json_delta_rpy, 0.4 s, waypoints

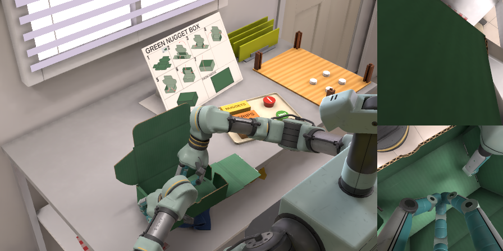R 531 17 68, 2 35 -94, 88 43 18, 0, tips 0 -4 146, 5 4 148, -5 5 146. L 548 139 24, 58 2 -81, -70 53 -48, 7, tips 0 12 144, 13 -6 145, -7 -1 143. Base. Camera -269 710 1164, 58 -52 -63, -66 -75 0

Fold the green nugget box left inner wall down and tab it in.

{"right": {"position": {"x": -10.7, "y": -56.0, "z": 59.4}, "rotation": {"roll": 20.5, "pitch": -0.5, "yaw": -0.1}, "grip": 0.24, "thumb": {"thumb_x": 0.0, "thumb_y": 21.0, "thumb_z": -15.0}, "index": {"index_x": -30.1, "index_y": -18.0, "index_z": -27.0}, "middle": {"middle_x": 27.0, "middle_y": -17.0, "middle_z": -24.0}}, "left": {"position": {"x": 0.8, "y": -0.1, "z": -4.5}, "rotation": {"roll": 0.2, "pitch": -1.7, "yaw": 0.0}, "grip": 0.00, "thumb": {"thumb_x": 0.0, "thumb_y": -4.1, "thumb_z": -1.9}, "index": {"index_x": -10.0, "index_y": 4.7, "index_z": -4.6}, "middle": {"middle_x": 4.2, "middle_y": -1.3, "middle_z": -1.8}}, "base": {"forward": -0.1, "left": -0.1, "turn_left": 0.0}}
